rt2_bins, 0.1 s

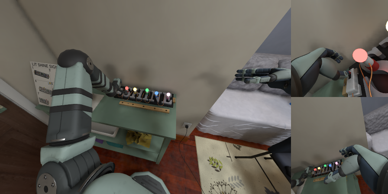R 487 -125 385, -1 95 -31, 96 -8 -26, 81, tips 13 -10 103, 18 89 104, 3 90 105, -11 90 102. L 582 492 58, 47 26 -84, -74 -40 -54, 37, tips 12 -14 104, 20 -63 105, 5 -63 106, -8 -34 55. Base. Camera 125 35 558, 62 31 -72, 44 -90 0

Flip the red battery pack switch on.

0 128 128 128 128 128 128 0 128 128 128 128 128 128 128 128 128 128 128 128 123 126 131 128 128 128 146 129 127 129 128 128 128 128 128 128 128 128 128 128 128 128
